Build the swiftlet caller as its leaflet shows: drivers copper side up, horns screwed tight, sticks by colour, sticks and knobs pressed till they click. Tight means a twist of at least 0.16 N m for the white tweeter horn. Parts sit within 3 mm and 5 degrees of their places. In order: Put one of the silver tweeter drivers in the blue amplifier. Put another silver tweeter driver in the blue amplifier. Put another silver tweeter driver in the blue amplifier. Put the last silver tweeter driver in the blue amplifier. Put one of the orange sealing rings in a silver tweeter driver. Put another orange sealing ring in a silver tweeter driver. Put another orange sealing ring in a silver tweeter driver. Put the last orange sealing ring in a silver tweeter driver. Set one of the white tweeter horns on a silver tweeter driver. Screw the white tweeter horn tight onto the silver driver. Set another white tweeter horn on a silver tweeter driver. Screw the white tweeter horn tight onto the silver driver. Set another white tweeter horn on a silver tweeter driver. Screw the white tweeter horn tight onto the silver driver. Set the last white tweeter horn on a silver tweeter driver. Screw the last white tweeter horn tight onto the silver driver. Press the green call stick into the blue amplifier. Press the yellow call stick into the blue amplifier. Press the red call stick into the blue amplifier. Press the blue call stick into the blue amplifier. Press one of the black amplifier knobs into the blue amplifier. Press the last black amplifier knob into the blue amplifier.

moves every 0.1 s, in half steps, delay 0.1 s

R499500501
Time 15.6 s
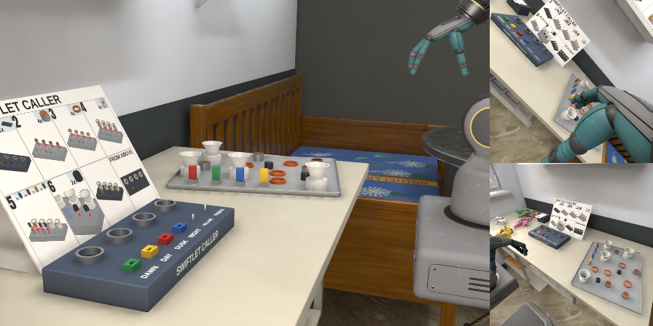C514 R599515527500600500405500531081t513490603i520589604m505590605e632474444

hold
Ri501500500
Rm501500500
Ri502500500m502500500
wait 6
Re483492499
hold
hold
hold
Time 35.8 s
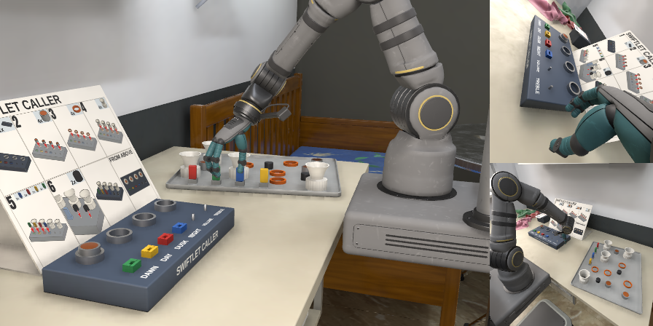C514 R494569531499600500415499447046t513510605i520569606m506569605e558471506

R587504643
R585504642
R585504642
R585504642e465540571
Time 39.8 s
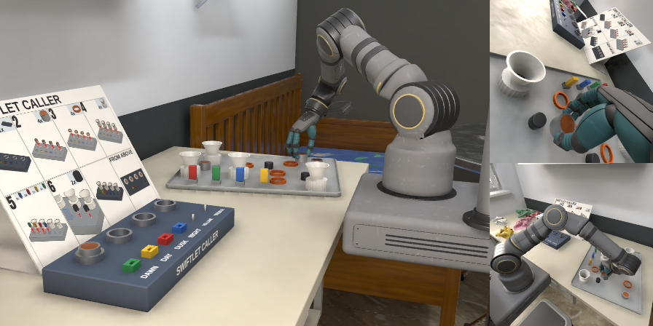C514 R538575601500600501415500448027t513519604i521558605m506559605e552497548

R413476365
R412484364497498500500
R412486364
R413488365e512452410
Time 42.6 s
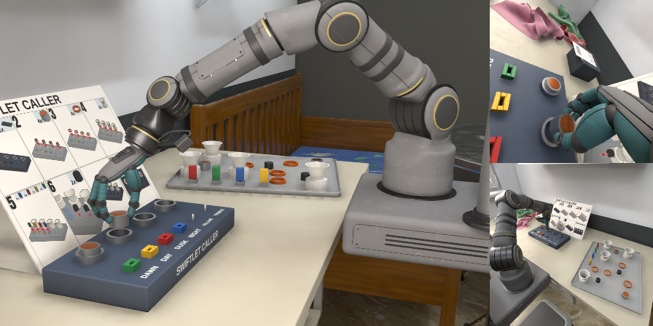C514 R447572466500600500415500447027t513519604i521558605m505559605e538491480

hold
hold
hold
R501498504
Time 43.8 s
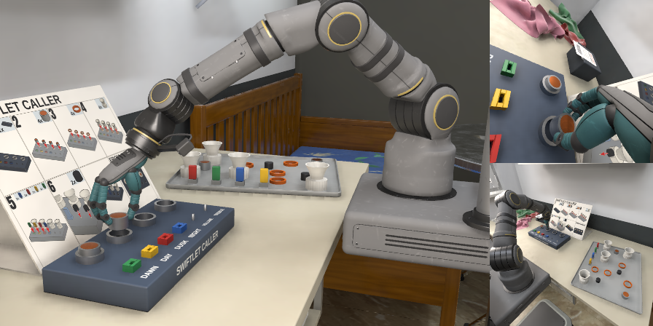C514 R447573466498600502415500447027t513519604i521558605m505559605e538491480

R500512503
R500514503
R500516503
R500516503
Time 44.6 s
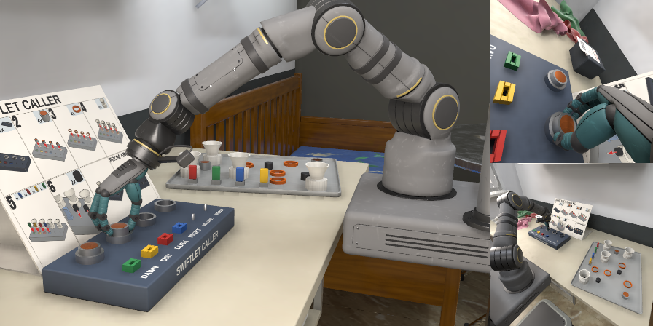C514 R447578466498600502415499447027t514519604i521558605m505559605e537492480

hold
Rt500510498i499495499m500495498
R501504501t500504500i500498500m500498500
Rt500499500i500501500m500501500
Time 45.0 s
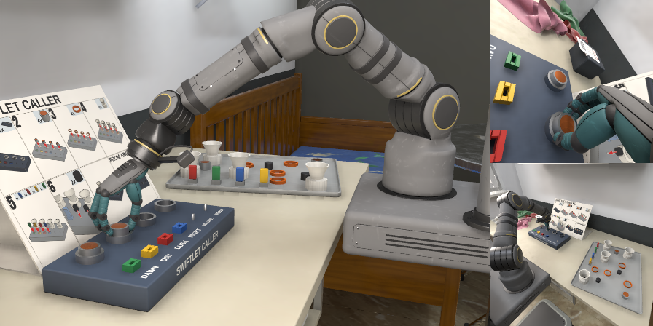C514 R447578466498600502415499447027t513519604i520558605m505559605e537492481

R501502501t500499500i500502500m500502500
R500500500t500499500i500503500m500502500
R500494503t500498500i500503500m500503500
R504472507t500495499i500508500m500506500
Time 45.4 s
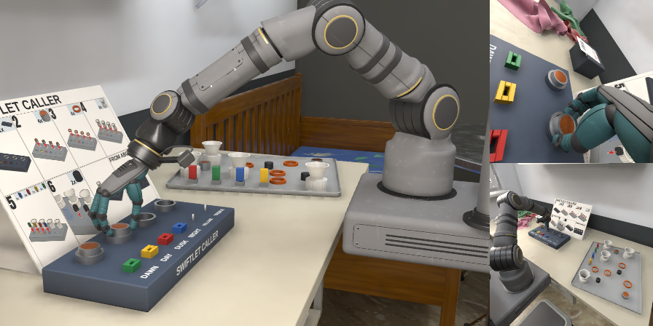C514 R447578466498600502415499447031t513516605i520560605m505561605e537492481

R512448522500502500500t500493499i500509500m500507500
R536438557500504500500t500495500i500506500m500506500e540448517
R559444596499508499500e550436536
R576464626499512499500e555432550
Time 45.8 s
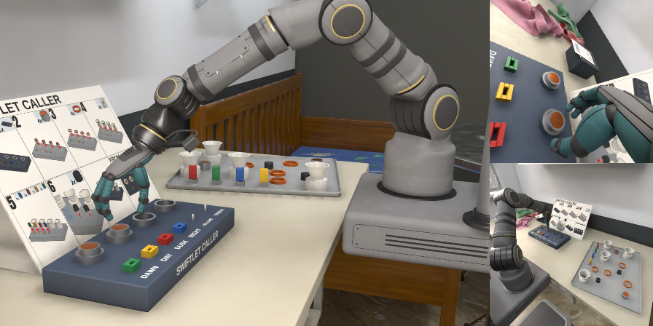C514 R450571471498600502415499448045t513510604i520568605m505568605e540488482

R585480639497512497500e552438559
R588494642497512497500
R590500643497512497500
R590504643499512496500
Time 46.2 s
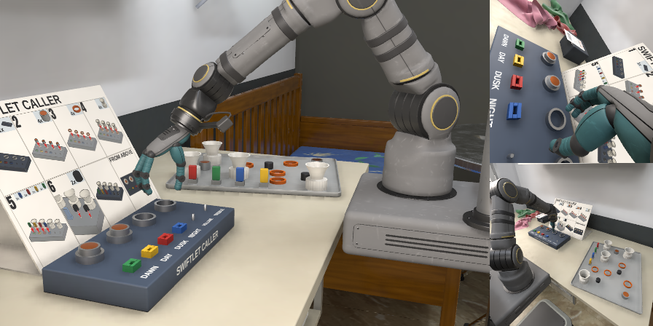C514 R464567493499600500411499454046t513510605i520568605m505569605e549477491

R590504643499512496500
R590504643500514497500
R590504643499514499500
R590504643500514500500e518492537
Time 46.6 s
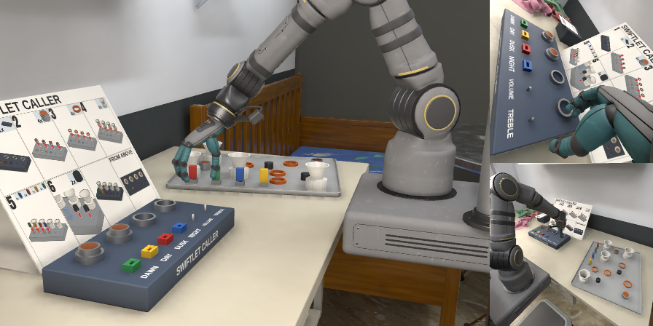C514 R480568517500600500408500461046t513510605i520568605m505569605e555472500

R588504645500512500500
R587504643501512499500
R588504642500512497500
R588504642500514497500
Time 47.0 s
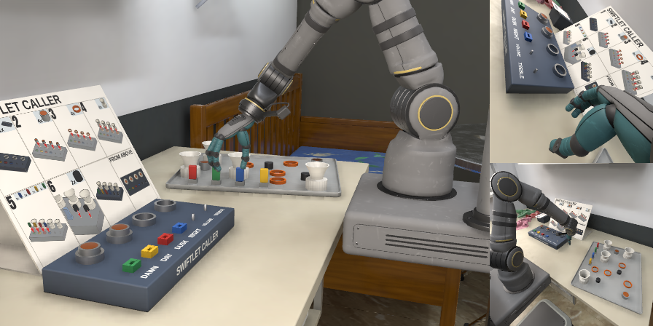C514 R495568540499600500405499468046t513510605i520568605m505569605e558471506

R588504642501514499500
R588504642500512500500
R588504642500512500500e467532561
R587504640500512500500e465540568
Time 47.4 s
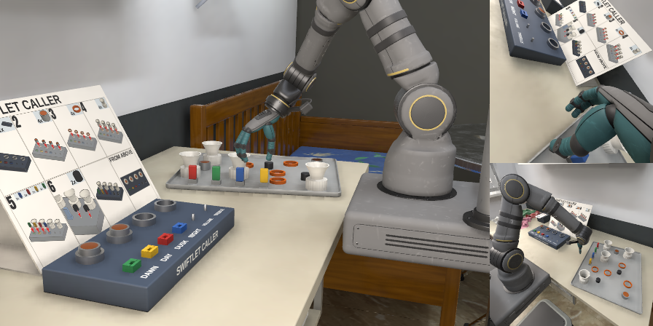C514 R510569564500600500403500475046t513510605i520568605m505569605e556473514

R587504640501514499500
R587504640501514499500
R588504642501514499500
R588504642500512500500
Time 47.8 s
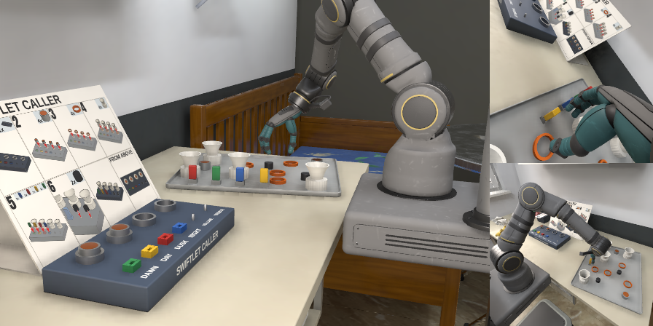C514 R525570587500600500402500482046t513510605i520568605m505569605e551480527

R590506641500512500500e513568602
R590508641500512500500e525576603
R587512638501514499500e539582600
R583522633503514500500e554590600
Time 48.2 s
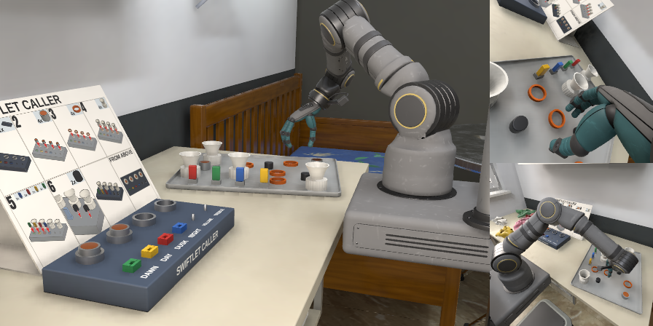C514 R540571611500600499401500489046t513510605i520568605m505569605e553491544

R576532623503512500500
R559544596501508501500
R540548567501506501500
R519538535
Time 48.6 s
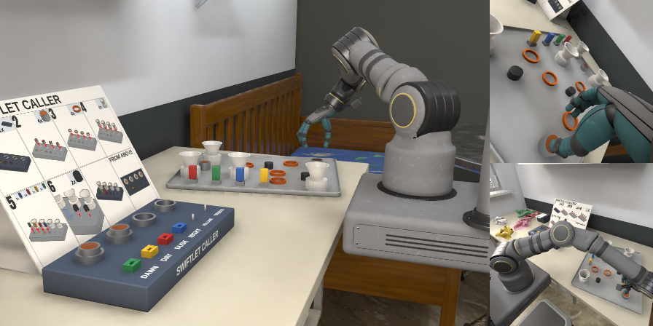C514 R553576630500600499400500495046t513510605i520568605m505569605e563507560

hold
hold
hold
hold
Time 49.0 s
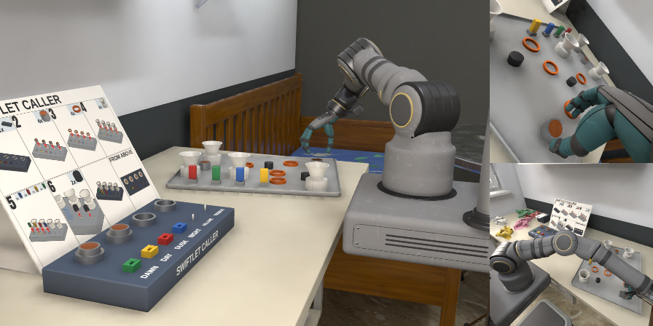C514 R555580633500600499400500496046t513510605i520568605m505569605e567513563

hold
hold
hold
R497500497
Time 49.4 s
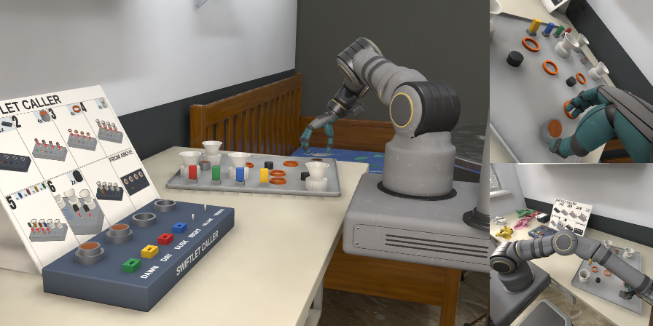C514 R554580633500600500400500496046t513510605i520568605m505569605e567512563

hold
hold
hold
R500498500
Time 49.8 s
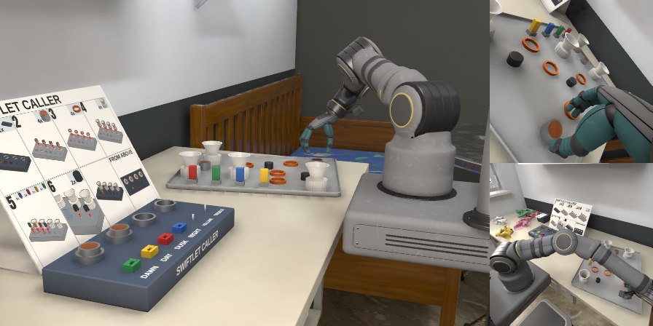C514 R554580633500600500400500496046t513510605i520568605m505569605e566512563

hold
R500500500
R499510499
R500522497
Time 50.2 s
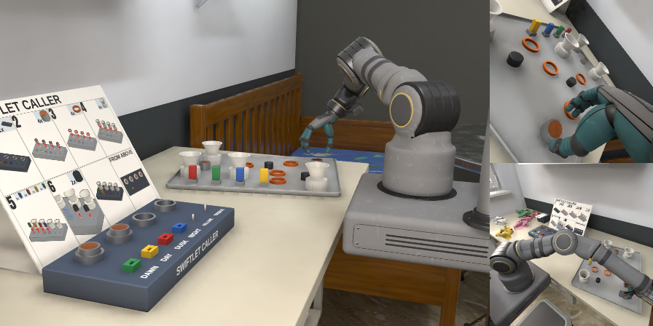C514 R554580633500600500400500496046t513510605i520568605m505569605e566512563

R500530497
R500534500t500504500i500497500m500497500
R500530500t500506500i500495500m500495500
R500524500
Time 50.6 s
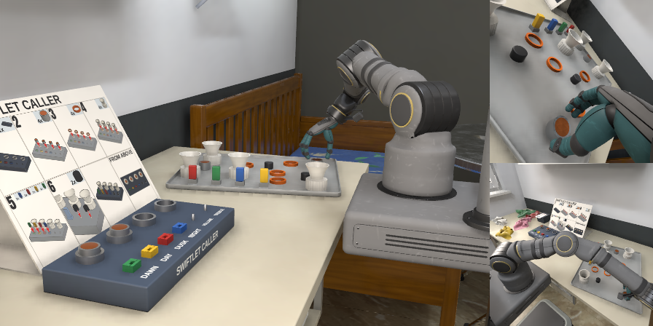C514 R554585632500600499400500496043t513511605i520567605m505567605e566514563

Rt500505500i500495500m500495500
Rt499504500i500495500m500495500
Rt499504500m500495500
Rt500504500i500496500m500495500
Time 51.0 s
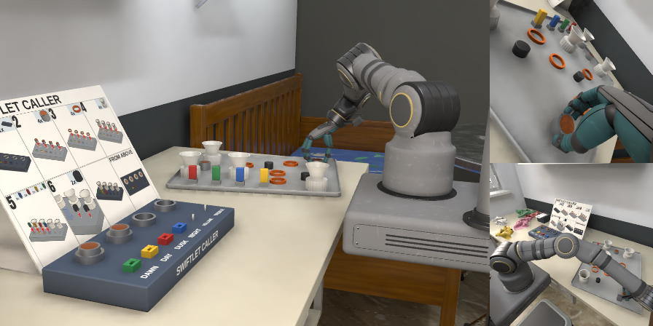C514 R554587632500600500400500496031t513517605i520561605m505561605e567515564

Rt500500499i500496500m501500500
R499496499t500502499i499500500m500499499
R495474494t501508499i499498500m500497499
R485448484t501514497i499496499m500494498
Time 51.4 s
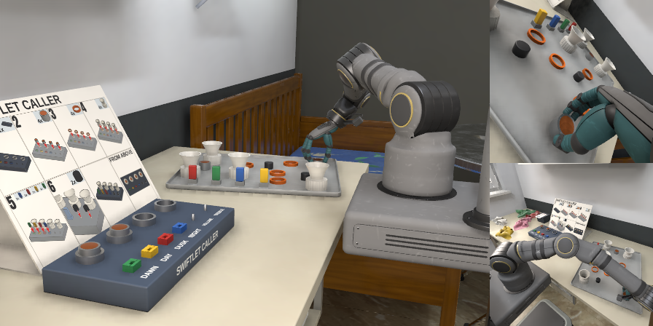C514 R554587632500600500400500496030t513517604i520559605m505560605e567515564

R463428455t501515497i499494498m500494498
R441424421i499493498m500493498e436404431
R422436392e426396408
R411452378
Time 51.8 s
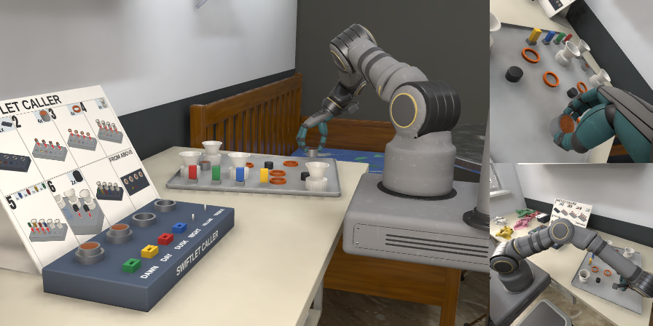C514 R548576624500600500400500497027t513519604i520559605m505559605e561505558

R407468371499500499500
R404480368
R404486365
R404488365e490436392
